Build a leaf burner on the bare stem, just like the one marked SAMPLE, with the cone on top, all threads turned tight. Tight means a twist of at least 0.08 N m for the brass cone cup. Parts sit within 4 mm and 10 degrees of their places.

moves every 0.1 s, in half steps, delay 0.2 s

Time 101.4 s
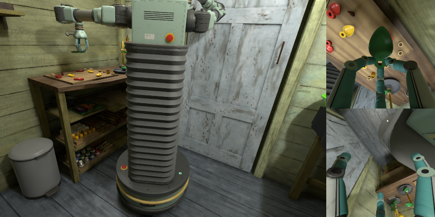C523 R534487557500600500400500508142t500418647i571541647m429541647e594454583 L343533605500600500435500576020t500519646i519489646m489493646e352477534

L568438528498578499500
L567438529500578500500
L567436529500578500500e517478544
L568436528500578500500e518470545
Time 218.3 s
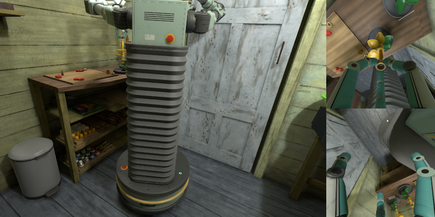C523 R534487557500600500400500508142t500418647i571541647m429541647e593454584 L414505638501600499557500582020t500517646i514492646m482490646e379459579

L502552497
L502552497
L501544498
L501536498i491503496m512505495
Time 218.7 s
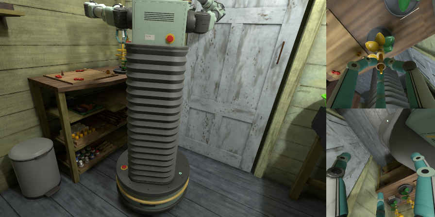C523 R534487557500600500400500508142t500418647i571541647m429541647e593454584 L414515638501600499557500582020t500517646i514492646m482490646e377465579

L501526498
L502518497
L502512497
L502510497
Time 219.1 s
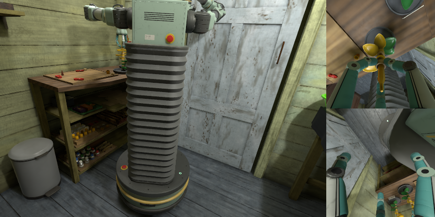C523 R534487557500600500400500508142t500418647i571541647m429541647e593454584 L414523639502600499557500582020t500517646i514491646m482489646e376469579

L501510498t499494498i490503496
L501510498
L501510498
L501508496
